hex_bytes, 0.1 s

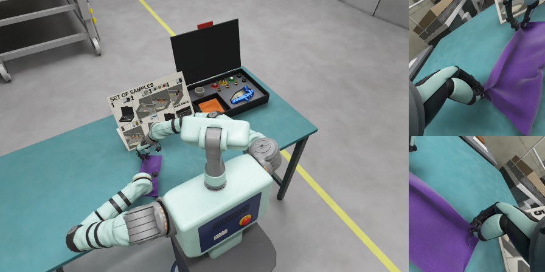R -308 1156 880, 3 100 -9, -100 3 0, 0, tips 12 35 103, 18 47 105, 4 48 104. L -309 1155 673, 15 99 9, 92 -10 -38, 0, tips 13 -34 103, 18 -46 105, 3 -45 104. Base. Camera 1180, 0 75 66, 100 0 0

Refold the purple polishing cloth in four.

7FD81C8037F680081ED528037ED80F8008008008008008007F97F2801800800800DD48037F080280481B80680781E80A800800800
